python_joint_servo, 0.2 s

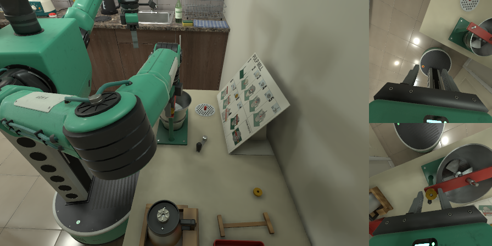R joints 110 39 -103 119 -76 82 -83, 475 -128 181, 0 0 -100, 33 94 0, 39. L joints 149 51 -116 133 -49 84 78, 349 202 312, -1 -1 -100, 11 -99 1, 60. Torso joints 584. Base. Camera 450 -674 624, 11 72 -68, 99 -13 2
right.servo_j([1.926, 0.673, -1.793, 2.081, -1.327, 1.438, -1.447])
right.gripper.move(0.039)
left.servo_j([2.599, 0.889, -2.032, 2.329, -0.861, 1.459, 1.360])
left.gripper.move(0.060)
torso.move(0.584)
base.move(0.000, 0.000, 0.000)

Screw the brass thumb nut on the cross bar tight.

right.servo_j([1.957, 0.668, -1.828, 2.083, -1.313, 1.413, -1.151])
right.gripper.move(0.000)
left.servo_j([2.599, 0.888, -2.032, 2.330, -0.861, 1.459, 1.361])
